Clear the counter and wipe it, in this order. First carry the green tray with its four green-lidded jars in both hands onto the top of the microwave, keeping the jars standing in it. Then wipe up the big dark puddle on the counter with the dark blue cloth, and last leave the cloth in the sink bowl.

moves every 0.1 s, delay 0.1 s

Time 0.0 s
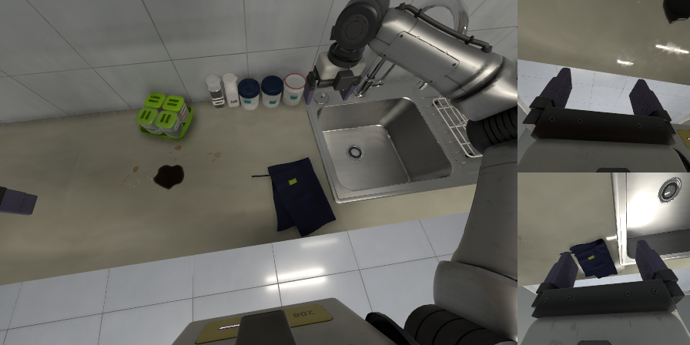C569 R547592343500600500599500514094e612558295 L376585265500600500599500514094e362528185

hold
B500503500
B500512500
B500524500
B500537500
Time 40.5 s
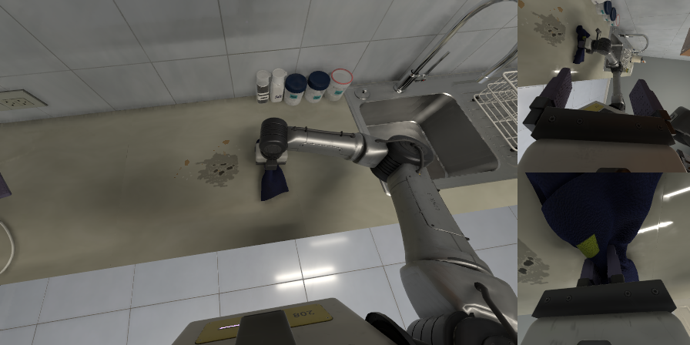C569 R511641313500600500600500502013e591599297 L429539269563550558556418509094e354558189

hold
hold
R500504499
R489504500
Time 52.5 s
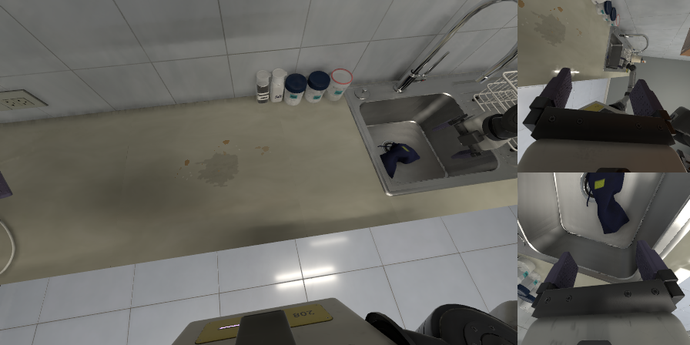C569 R654621324497597525549523416094e655564232 L429540269564550558556418509094e354558189

hold
hold
hold
hold
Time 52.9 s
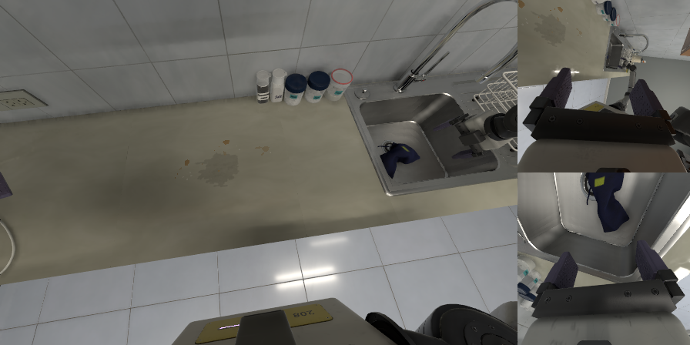C569 R654620324497597524549523416094e655564232 L429540269564550558556418509094e354558189

hold
hold
hold
hold
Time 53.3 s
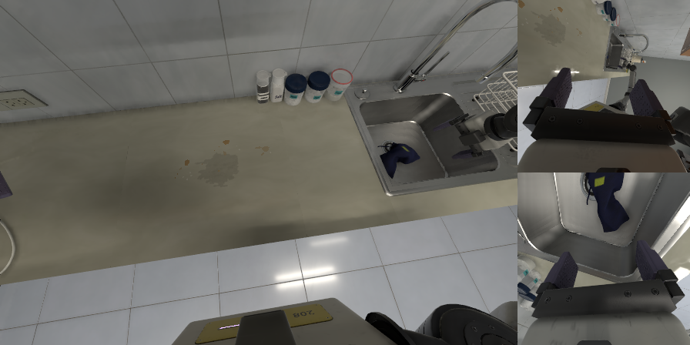C569 R654620324497597524548523416094e655564232 L429540269564550558556418509094e354558189

hold
hold
hold
hold
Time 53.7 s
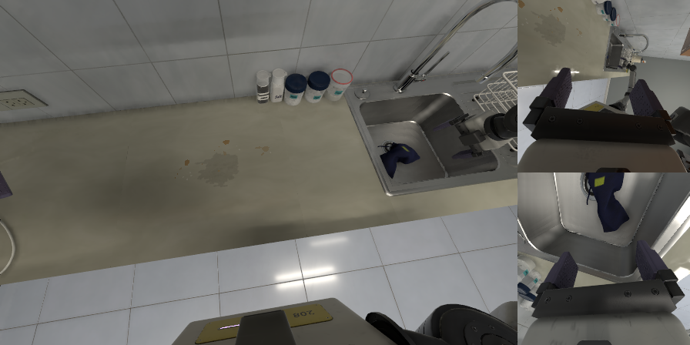C569 R654620324497597524548523416094e655564232 L429540269564550558556418509094e354558189

hold
hold
hold
hold
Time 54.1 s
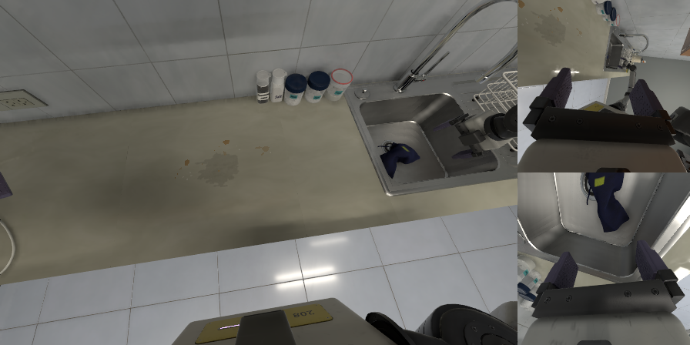C569 R654620324497597524548523416094e656564232 L429540269564550558556418509094e354558189

done
